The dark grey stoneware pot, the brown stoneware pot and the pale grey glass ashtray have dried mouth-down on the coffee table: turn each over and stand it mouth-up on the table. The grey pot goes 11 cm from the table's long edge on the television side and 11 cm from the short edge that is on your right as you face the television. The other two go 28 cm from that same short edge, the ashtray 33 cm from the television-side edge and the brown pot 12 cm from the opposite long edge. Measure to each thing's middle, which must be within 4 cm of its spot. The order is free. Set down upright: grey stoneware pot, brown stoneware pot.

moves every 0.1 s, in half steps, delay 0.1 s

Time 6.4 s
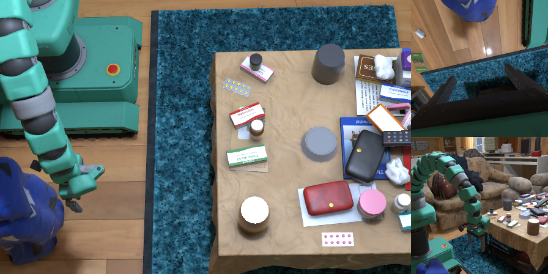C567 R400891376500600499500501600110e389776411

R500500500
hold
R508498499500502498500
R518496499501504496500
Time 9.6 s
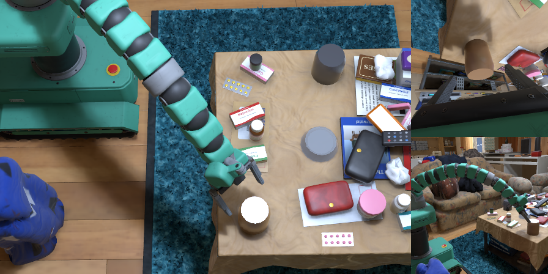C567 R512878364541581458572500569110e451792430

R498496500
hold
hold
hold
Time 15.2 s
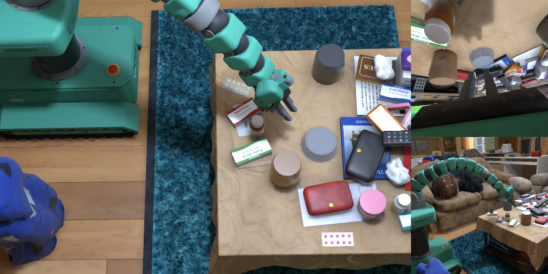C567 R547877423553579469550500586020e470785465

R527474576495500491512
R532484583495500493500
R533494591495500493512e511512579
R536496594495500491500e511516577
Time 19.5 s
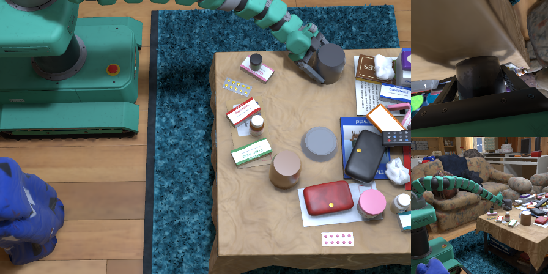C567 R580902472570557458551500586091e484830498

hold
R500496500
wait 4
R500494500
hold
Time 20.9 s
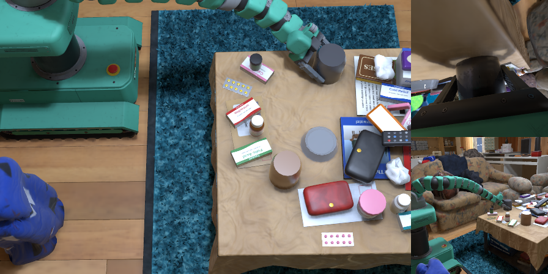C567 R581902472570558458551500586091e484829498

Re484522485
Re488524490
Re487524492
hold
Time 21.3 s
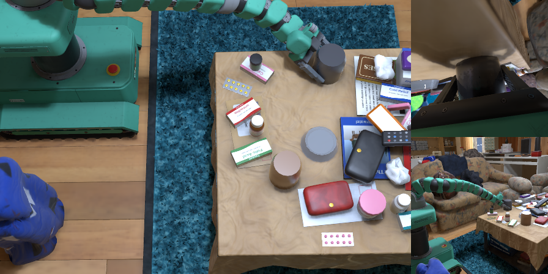C567 R580902473570558458551500586091e482833496

Re492516490
R498488498
R497478493e497482493
R493466484502502498500
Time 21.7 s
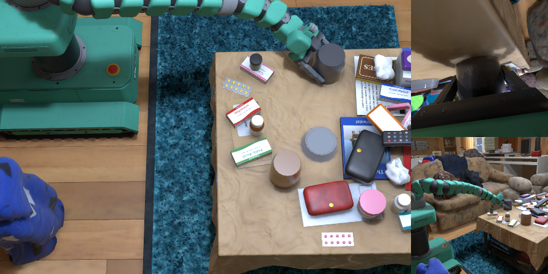C567 R580900472570557458551500586091e480836495

R489454472509506495500
R485442459516512491500
R482440452520516489500
R479438446523520486500
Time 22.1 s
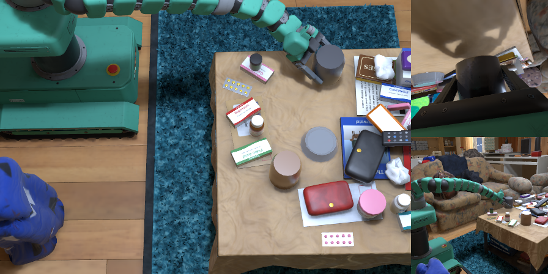C567 R578892466570557458556491582091e478828491

R479436446527520484500
R479440444529522485500e490422478
R479436444527522484500e496412485
R477434443529524483500e489424480
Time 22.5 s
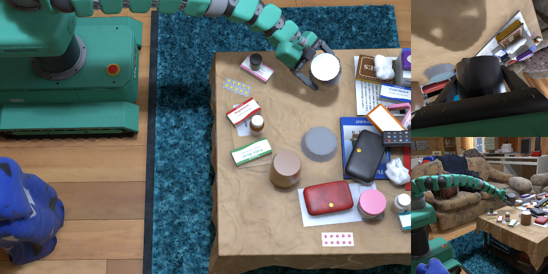C567 R574880455571557459565470570091e473817483

R476436439529524483500e477448468
R476448441527522484500
R472456430527522484500
R468470417529522485500
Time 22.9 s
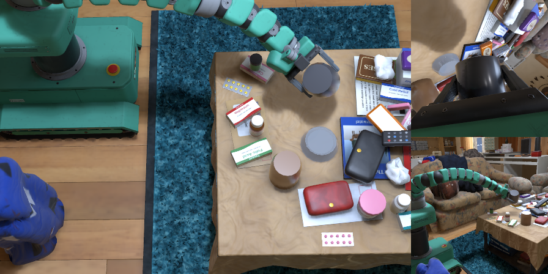C567 R569868442571557459570449550091e469804478

R467480407529522485500
R464488402527522484500
R461494400527522484500
R459496397527522484500
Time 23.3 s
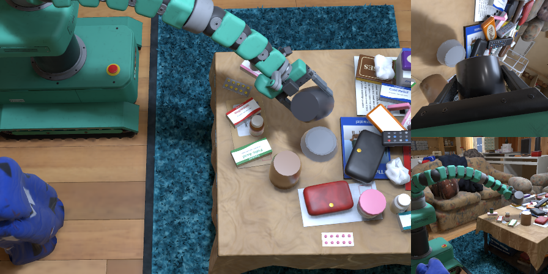C567 R562866423571557459569433526091e464799467

R462496404527520486500
R471496424520518487500e501480458
R476494441516516493500e486500461
R479492444514512492500e468522452
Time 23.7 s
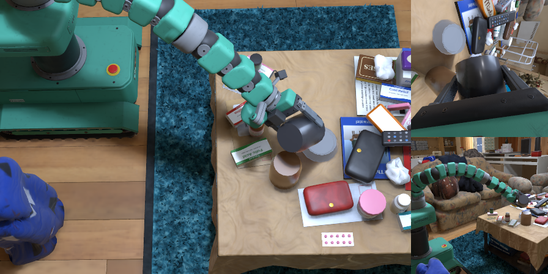C567 R554866405571557459564423504091e462795456

R475496433518512489500
R466498413525516486500
R462496404527520484500
R461492396527522482500
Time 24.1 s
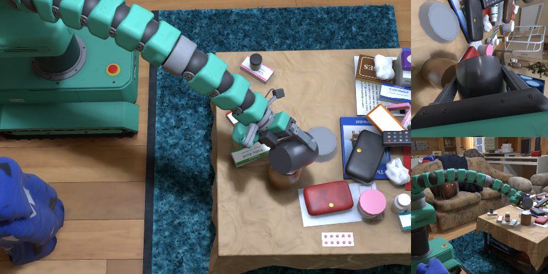C567 R549866392570558460559420488091e454801443

R461496396527522482500
R461496396527522482500
R464496402527522482500
R466498413527522482500
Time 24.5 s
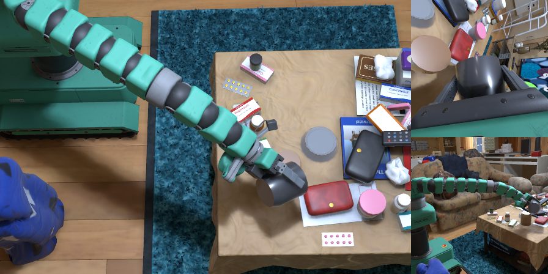C567 R540865367571558461543420459091e444812427

R475494435525522482500e486530465
R483496456525524484500
R492494478534528482500
R497494491543536477500
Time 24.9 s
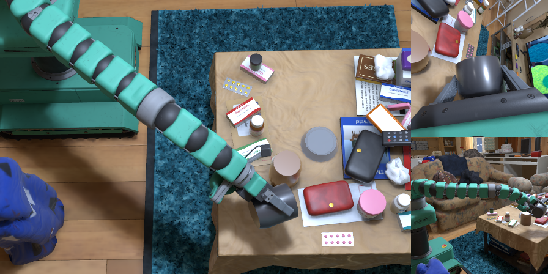C567 R535866355572557461525426438091e441820419

R498494498549542474500e518442503
R500492502551544472500
R496502499547538476500
R496508499538530482500
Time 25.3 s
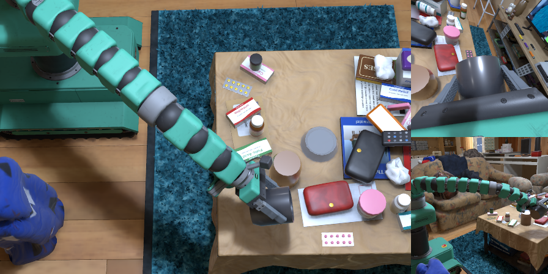C567 R535866354572557460489452413091e443812419

R498524498531524485500
R497542493529522487500
R496560489529522487500
R496562489527522484500
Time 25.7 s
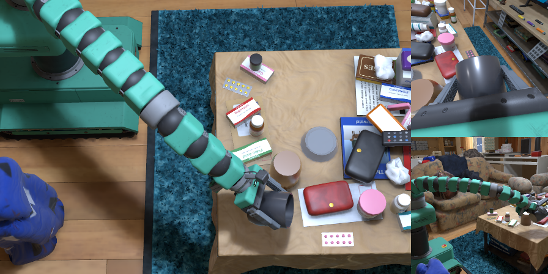C567 R535873353572558461469476408091e445814418

R494560487525520486500
R494560489522518488500
R495546491518514491500
R497528493509510493500
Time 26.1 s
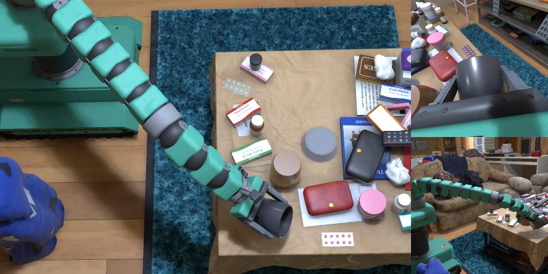C567 R533887350572558461455496411091e446828418

R499514496505506497500
hold
R498496500
hold
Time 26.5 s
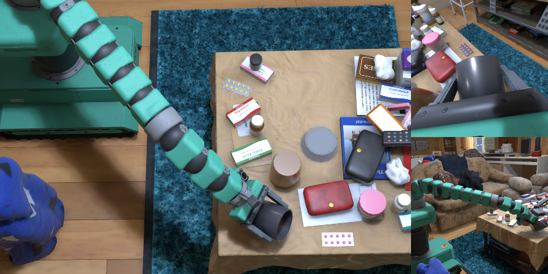C567 R533890350572558461452500412091e447834418

R498494500500500500509
hold
hold
R498494502
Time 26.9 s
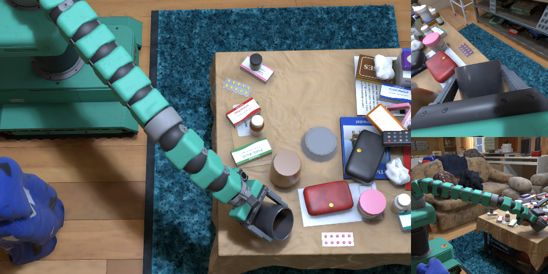C567 R533890350572558461452500412091e447833418

R498492502
R498490502
R498490502
R498488502500500498509
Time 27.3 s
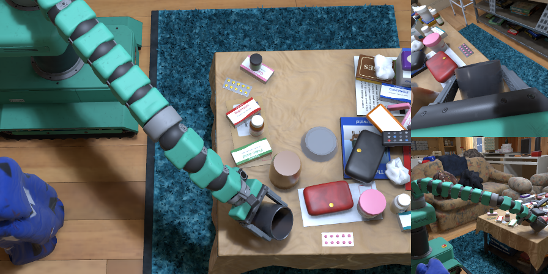C567 R533889350571558460452500412090e447831418

R496490501
R493492503502500500500
R493494505502498502500
hold
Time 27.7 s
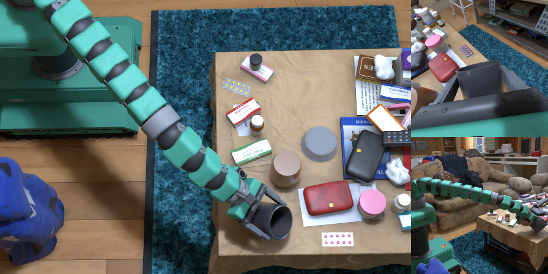C567 R532887350572558461452500412090e446828417

R498496502
R500496500500500500509
hold
hold
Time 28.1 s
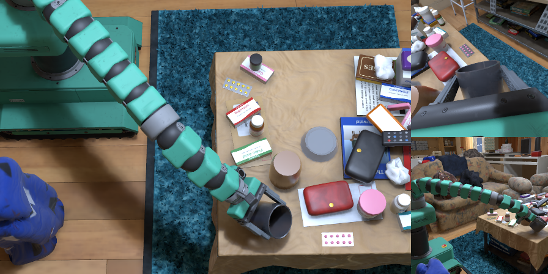C567 R532887351572558461452500412090e445827417

R495496503500500502500
R489496506502500502500
R482496509503500505500
R476496510505500507500
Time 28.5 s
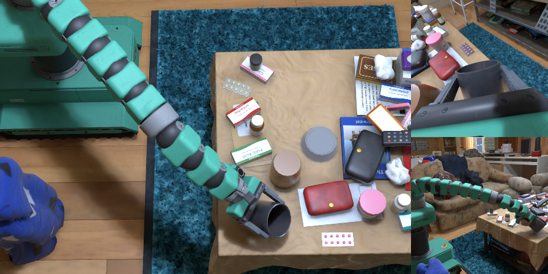C567 R530887351571559461452500412090e445825417

R473498514505500509500
R469502515505500509500
R469504515506500511500
R469506515508500512500
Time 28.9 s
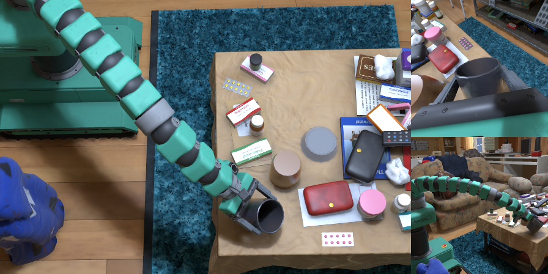C567 R525887354568564463452500412090e443818417

R471510515506500513500
R473512516506500513500
R475512514508500514500
R480508513506500511500
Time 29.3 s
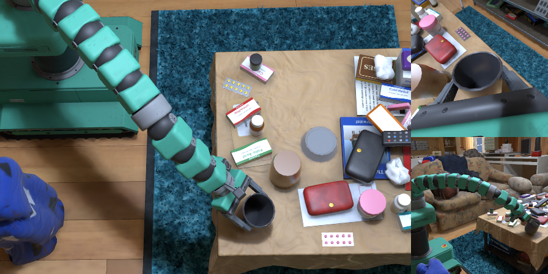C567 R520888357563570466452500412090e443812418

R486506510
R493504507501500504500
hold
hold
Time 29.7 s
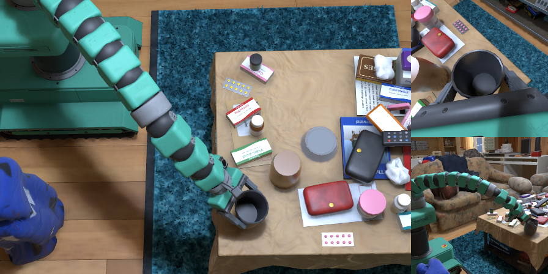C567 R516890359559574467452500412090e443809419

R500500502
R495502503502500500500
R493504505
R491506505
